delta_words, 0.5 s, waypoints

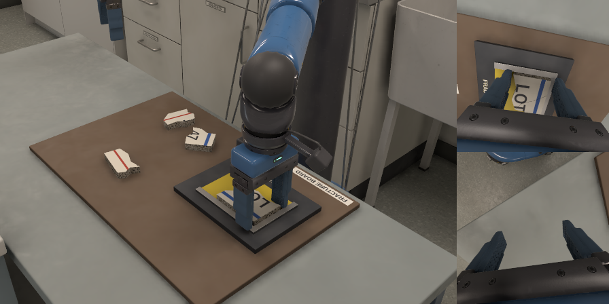R -261 473 1189, 0 100 0, 39 0 -92, 94. L 59 555 654, 1 100 0, -74 1 -67, 68. Base. Camera 595, 1 57 82, 100 -1 0

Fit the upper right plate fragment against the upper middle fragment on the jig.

R right 0 L left 7 up 26 away 16 ccw 9 B500500500
